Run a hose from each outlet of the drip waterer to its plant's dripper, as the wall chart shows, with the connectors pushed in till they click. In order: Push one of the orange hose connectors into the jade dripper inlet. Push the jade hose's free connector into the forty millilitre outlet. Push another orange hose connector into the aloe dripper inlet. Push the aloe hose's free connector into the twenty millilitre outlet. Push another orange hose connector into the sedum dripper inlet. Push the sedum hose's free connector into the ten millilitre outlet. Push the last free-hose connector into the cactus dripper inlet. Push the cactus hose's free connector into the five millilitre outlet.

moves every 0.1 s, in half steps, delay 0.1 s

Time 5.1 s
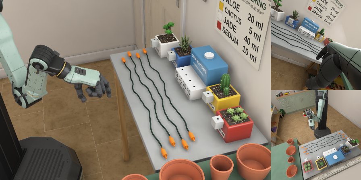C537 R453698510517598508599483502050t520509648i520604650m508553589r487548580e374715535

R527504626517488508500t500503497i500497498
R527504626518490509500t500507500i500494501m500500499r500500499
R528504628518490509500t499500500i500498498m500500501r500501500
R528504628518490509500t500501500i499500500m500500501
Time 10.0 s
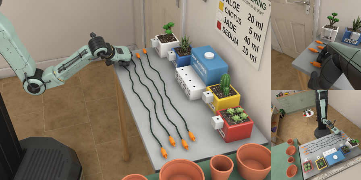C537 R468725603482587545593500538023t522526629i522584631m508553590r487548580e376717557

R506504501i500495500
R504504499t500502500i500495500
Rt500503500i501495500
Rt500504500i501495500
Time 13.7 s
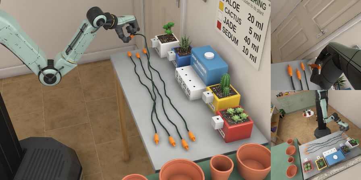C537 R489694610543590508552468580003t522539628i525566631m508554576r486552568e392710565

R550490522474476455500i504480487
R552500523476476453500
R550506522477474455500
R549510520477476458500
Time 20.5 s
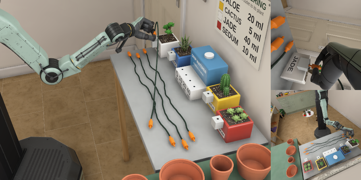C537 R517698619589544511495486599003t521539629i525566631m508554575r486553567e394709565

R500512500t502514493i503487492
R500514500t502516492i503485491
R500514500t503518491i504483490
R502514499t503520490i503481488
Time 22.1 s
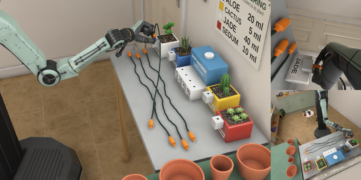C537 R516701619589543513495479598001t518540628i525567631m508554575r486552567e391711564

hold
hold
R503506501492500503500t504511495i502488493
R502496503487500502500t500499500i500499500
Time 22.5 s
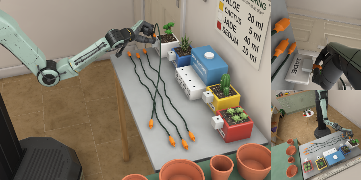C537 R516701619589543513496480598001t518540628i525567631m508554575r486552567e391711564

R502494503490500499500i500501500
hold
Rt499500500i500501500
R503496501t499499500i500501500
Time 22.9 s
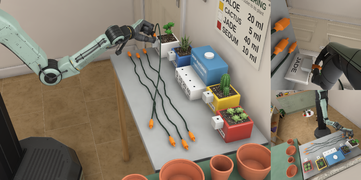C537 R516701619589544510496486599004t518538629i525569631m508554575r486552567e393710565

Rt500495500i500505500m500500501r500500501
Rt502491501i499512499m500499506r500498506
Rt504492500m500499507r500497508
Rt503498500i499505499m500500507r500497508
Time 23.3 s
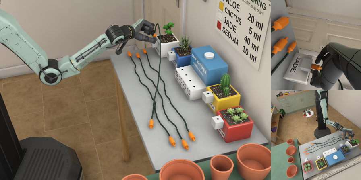C537 R517700619589544510496486599015t519531629i524577631m508553579r487550571e393710565

Rt502502500m500500507r500499506
Rt501504500m500500507r500500504
Rr500500503
hold
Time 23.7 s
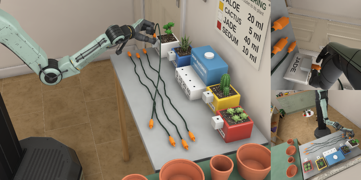C537 R517700619589544510496486599014t522533629i523580630m508553589r487548579e393710565

Rr500500501
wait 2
R493496500
R483492497t500498500i499502500
R472482490500502500500t500494500i499505500
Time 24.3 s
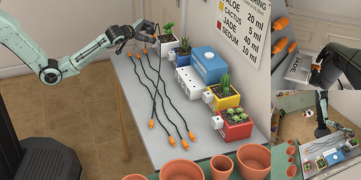C537 R516700619589544510496486599014t522533629i523580630m508553589r487548580e393710565

R464470478501504502500t500491500i499508500
R456456460501510504500t499489503i498510503
R456444441502518506500t496489509i498510508
R459440421504526507500t497490514i498509513
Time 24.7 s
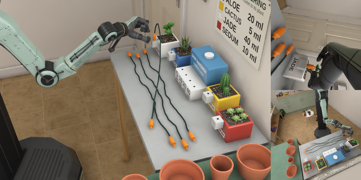C537 R508693614589545507500485599027t522525630i522588631m508553589r487548580e388712564

R466444405506532508500t498493512i499507512
R479462394506540513500t499497507i499504507
R493482385507550514500t499498503
R505498379507556514500t500500501
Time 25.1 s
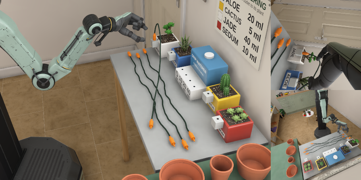C537 R501682593585551489524482595043t519514644i520599646m508553589r487548580e386713560

R513510376507558517500t501500500
R517514374507560517500t501499499
R515516372508560516500t499499500
R511520372507556514500
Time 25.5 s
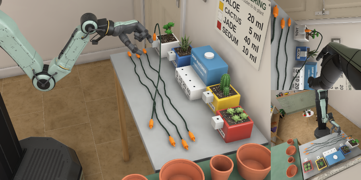C537 R502684565567562459563482576043t519514645i519599646m508553589r487548580e388713558

R507524373507552514500
R504530372506550513500t501499500
R499536373504548514500
R497540372504544514500
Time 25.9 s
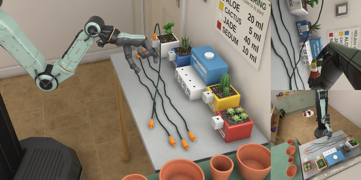C537 R502690536540571443589486544044t518513645i519599646m508553589r487548580e393710554

R495540374505542511500
R496544382505540511500
R497546394504540509500
R498546417503534508500
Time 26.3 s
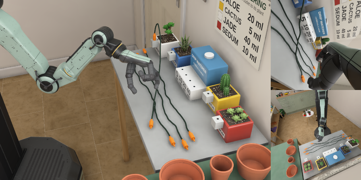C537 R500701506510578438599495510045t519512645i519599646m508553589r487548580e398707546

R499544441503528508500
R499532467502520506500
R500520486499510503500
R502512496498504501500
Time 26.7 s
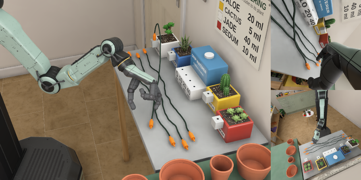C537 R499709495495579439600500491045t519512645i519599646m508553589r487548580e400706544

R501506497
R499502498500502500500
R500502500
hold
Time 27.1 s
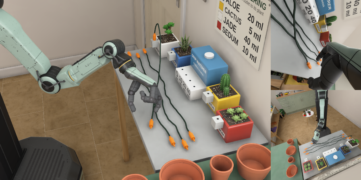C537 R499710495494579439599500489045t519512645i519599646m508553589r487548580e400706544

R500500500
hold
hold
R500510493
R499520484
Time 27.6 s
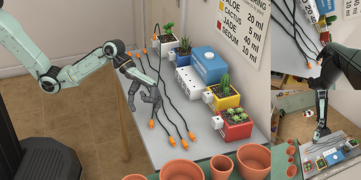C537 R499710494494579439599500489045t519512645i519599646m508553589r487548580e400706544

R497532478
R497536478
R499534484500502500500
R500526493
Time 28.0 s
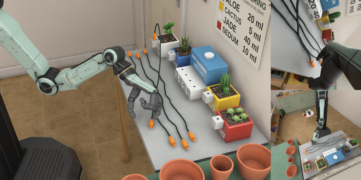C537 R498717490493579439599500489045t519512645i519599646m508553589r487548580e397707543

R499518498
R498514501
R492508503500506500500
R485502503500514500500
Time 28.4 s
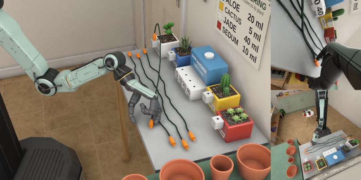C537 R498721489493579439599500488045t519512645i519599646m508553589r487548580e396708543

R481502503500516500500
R481500503500516500500t500502498i501498497
R488496503500512500500t501503498i501497500
R498494501t501508498i501493500m500499498r500500498
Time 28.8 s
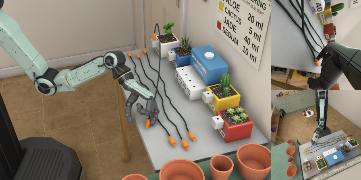C537 R494721490486579440597499476043t519513644i519598645m508553589r487548580e395709545

R503498498t501513497i501487499m500500496r500500496
R502502496t500500497i500501498m500500501r500500501
R503504493t501498492i500502492r500500502
R504506492i500504492
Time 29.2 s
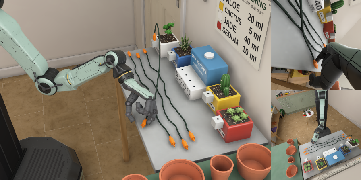C537 R494721490485579441597500475029t520523641i520590644m508553587r487548577e396708545

R506508494t501502492i501499492
R504506495t501504493i501497492
R503506493t501505494i501496494
R504508492t501504497i501495497
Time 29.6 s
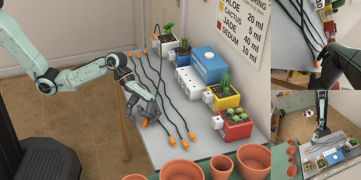C537 R495723488485579440597500475032t521521632i521592634m508553590r487548580e396708544

R508508494i501495499
R509506496t500502500i500495500
R511504498i500496500
R511504498t500503500i500495500
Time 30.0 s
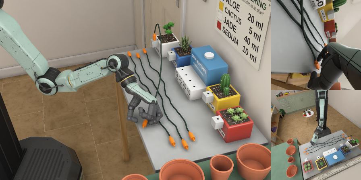C537 R497724487485579440597500475025t522525629i522585630m508553590r487548580e397707544

R509506499t501505500
R509508499i501496501
R506508498t501504500i501496501
R504508499i500496501
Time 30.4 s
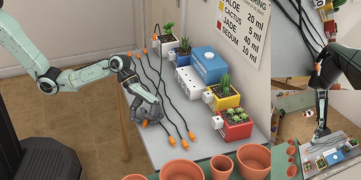C537 R499724487485579440597499475018t522529629i523579630m508553590r487548580e399707543

Rt500503500i500496501
R500510500t500504500i500496501
Rt500504500i500495500
Rt500504500
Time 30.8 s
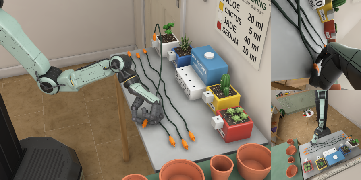C537 R500724486486579440597499475011t522534629i524575630m508553590r487548580e399706543

Rt500504500i500495500
hold
Rt500503500i500495500
Rt500503500
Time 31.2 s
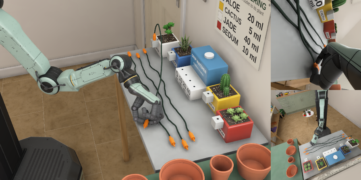C537 R500724486486579440597499475006t522538629i524572630m508553590r487548580e399706543

Rt500499500i500495500
R496510501t501502498i501496498m500500499r500500499
R496508501t501507496i501492496m500499496r500500497
R494502502t501512494i502489494r500500496
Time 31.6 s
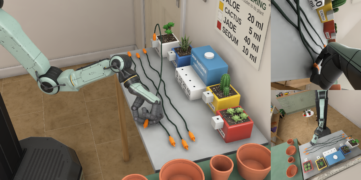C537 R500724487486579440597499475004t522538629i524570630m508553589r486548579e399706543

R491488501499500503500t501511495m500500496
R489476502t501513495i502488495m500500496r500500497
R492474503t501509497i501492497m500500496r500500497
R494480502t501506498i501495498m500500496r500500497
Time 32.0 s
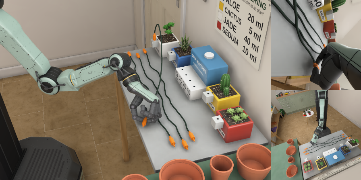C537 R498721487485579440597500475002t522539628i524569630m508552583r487548575e399706543

R497490499m500500496r500501497
R500496500m500500496r500501497
Rm500500497r500501497
hold
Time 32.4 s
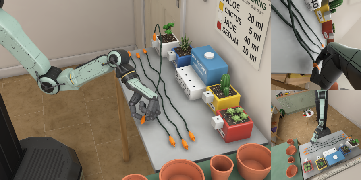C537 R497719487485579440597500475002t522539629i524569630m508552579r486549571e400706543

Rm500501498r500501498
hold
R500498500502502499500t501507497i501494497m500501499r500502499
R500488500506504494500t501509496i501492496m500501500
R500476500509506489500r500501499
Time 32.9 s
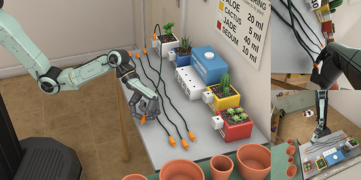C537 R497719487484579441597500474003t522539629i524569630m508553576r486551568e400706543

R507466503519512482500t502511495i502490495
R514460510527520475500
R525458519531524467500
R532464527534524465500
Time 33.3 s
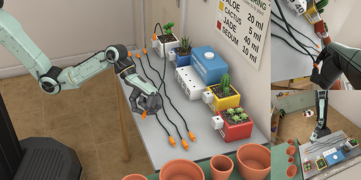C537 R499712489491588453593491465003t522539629i524569630m508554576r486552567e402704541

R538466532534524465500t501512495i502489495
R542470534536526464500t501514493i502487493
R543476536536526464500t502516492i503485492
R542476537535526462500t503518491i504483490
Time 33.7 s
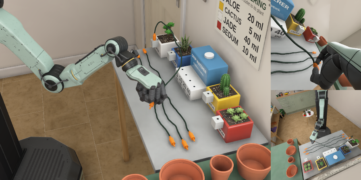C537 R508705496510597478580479443003t522539629i524569631m508554576r486552567e406702540

R540478538535526462500t503520490i503482489
R541484540535524462500t504522488i502480486
R544490540535524462500i504480487
R543496543535526462500
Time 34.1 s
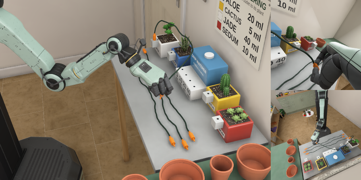C537 R519700506536593500560477423003t521540629i525569631m508554576r486552567e406702542

R543500546535526462500
R544506548535526462500
R544508545534524465500
R543510543529520468500
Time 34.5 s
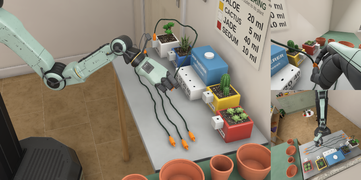C537 R530700517562577514537486408002t522540629i526569631m508554576r486552567e405703547

R537512533522516476500
R528514524515512483500
R521510513508506490500t504520489i503481487m500500499
R511506505503502498500t504516492i502485490r500501499
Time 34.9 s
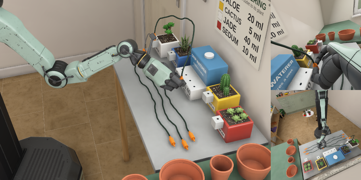C537 R539702524577562517524497403002t522540629i526569631m508554576r486552567e406703550

R504504499t503512494i501489493m500501498
Rt503511495i502490494
R500500500m500501500
R500500500t502511495m500499501r500499501
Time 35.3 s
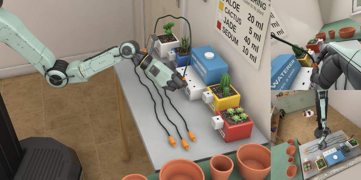C537 R541703525578561517523498403003t523539629i524569631m508555574r486553566e406703551

hold
R500500500
hold
hold
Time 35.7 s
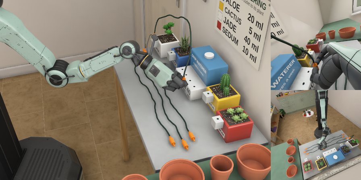C537 R541703525578561517523498403003t523539629i525569631m508554575r486552567e406702551

hold
hold
hold
R514500503501500497500
R529500507
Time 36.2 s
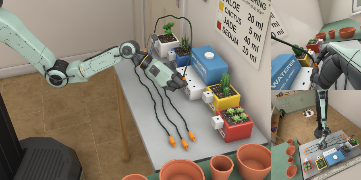C537 R541703525578561517523498403003t523539629i525569631m508554575r486552567e406702551

R536502510
R534502508502500499500t502512494i502489494
R532502508
R526500507501500497500t502514493i502487493
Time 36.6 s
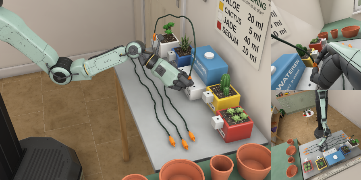C537 R548703527578559518523499403003t523540629i525569631m508554575r486552567e411699551

R518502505i502488493
R509502503t502511495i501490494
R503504501
R500510500
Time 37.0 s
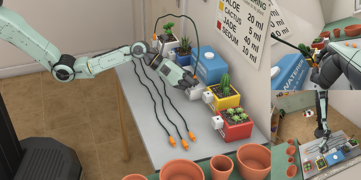C537 R552703528579558518523499403003t523540629i526569631m508554575r486552567e415696551

R500512500i502490495
R500510500
R500508500
R499508498
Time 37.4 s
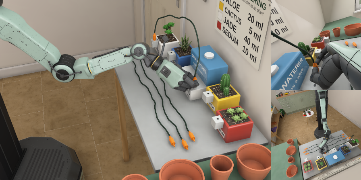C537 R552706528579558518523499403003t523539629i525569631m508554575r486552567e414697551

R498510501
R498512501t501512495i502489494
R498514501t501514493i502487492
R500514500t501516492i502485491
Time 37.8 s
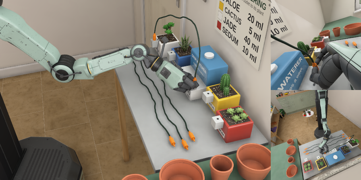C537 R552707528579558518523499403003t524540629i526569631m508554575r486552567e414697551

R500516500t501518491i502483490
R501514502t502520489i503481488
R499516503t502522488i504480487
R499518503
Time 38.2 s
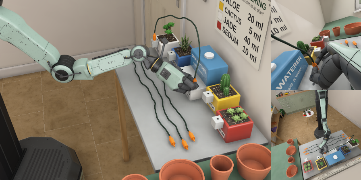C537 R552708528580558518523499403003t524540629i525569631m508554575r486552567e414697551

R499520503
R499520503
R501522504
R501524504
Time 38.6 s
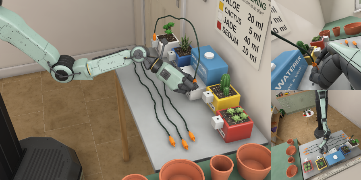C537 R552708527580558518523498403003t525540629i524569630m508554575r486552567e413697551

R501524504
R501526504
hold
hold
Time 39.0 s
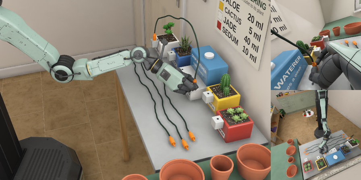C537 R552709527580558518523498403003t526540629i524569630m508554575r486552567e413697551

Rt498522488
hold
R501514504t498517491i503484491
R502504503t499506497i501494497
R504494502t500499500i499500500
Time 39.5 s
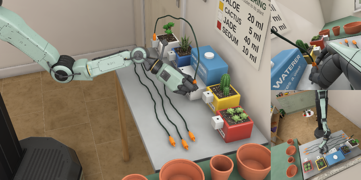C537 R552710527580558518523498403003t526540629i525569630m508554575r486552567e413698551

R504492502i498501500
Rt501499500
R501496502t501499500i500501500
Rt501497500i500503500
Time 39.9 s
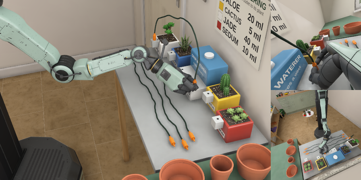C537 R552709528579558518523499403005t526538629i524570631m508554575r486552567e413697551

Rt500493500i499508499m500499504r500499503
Rt498494500i499510499m500498508r500499506
Rt497497500i499506500m500499510r500499506
Rt497501499i500501500m500500508r500499507
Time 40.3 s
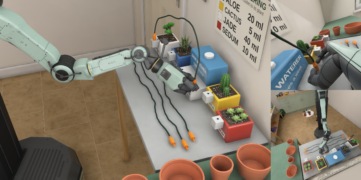C537 R552709528579558518523499403014t526533629i524578630m508553579r487551570e414697552

Rm500500506r500499506
Ri500499500r500498505
Rt499500500
hold
